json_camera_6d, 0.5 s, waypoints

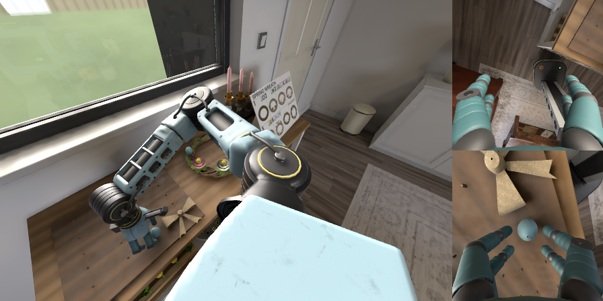R -252 271 503, 0 70 71, 35 67 -66, 46, tips 18 -31 131, 19 31 131, -19 30 131, -19 -31 131. L -389 387 38, 0 70 71, 39 -65 65, 112, tips 19 66 131, 19 -66 131, -19 -66 131, -19 66 131. Base. Head -67 45. Camera 583, 0 -70 -71
{"right": {"position": [-0.252, 0.271, 0.503], "rotation": [0.935, -0.251, 0.251, 0.355, 0.667, -0.655], "gripper": 0.046, "thumb": [0.018, -0.031, 0.131], "index": [0.019, 0.031, 0.131], "middle": [-0.019, 0.030, 0.131], "ring": [-0.019, -0.031, 0.131]}, "left": {"position": [-0.389, 0.387, 0.038], "rotation": [-0.920, -0.278, 0.275, 0.391, -0.653, 0.648], "gripper": 0.112, "thumb": [0.019, 0.066, 0.131], "index": [0.019, -0.066, 0.131], "middle": [-0.019, -0.066, 0.131], "ring": [-0.019, 0.066, 0.131]}, "base": [0.000, 0.000, 0.000], "head": [-1.168, 0.790]}

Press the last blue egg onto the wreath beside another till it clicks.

{"right": {"position": [-0.252, 0.271, 0.503], "rotation": [0.932, -0.255, 0.257, 0.362, 0.665, -0.653], "gripper": 0.032, "thumb": [0.018, -0.023, 0.131], "index": [0.019, 0.023, 0.131], "middle": [-0.019, 0.023, 0.131], "ring": [-0.019, -0.023, 0.131]}, "left": {"position": [-0.389, 0.386, 0.038], "rotation": [-0.921, -0.278, 0.274, 0.391, -0.653, 0.649], "gripper": 0.112, "thumb": [0.019, 0.066, 0.131], "index": [0.019, -0.066, 0.131], "middle": [-0.019, -0.066, 0.131], "ring": [-0.019, 0.066, 0.131]}, "base": [0.000, 0.000, 0.000], "head": [-1.168, 0.790]}
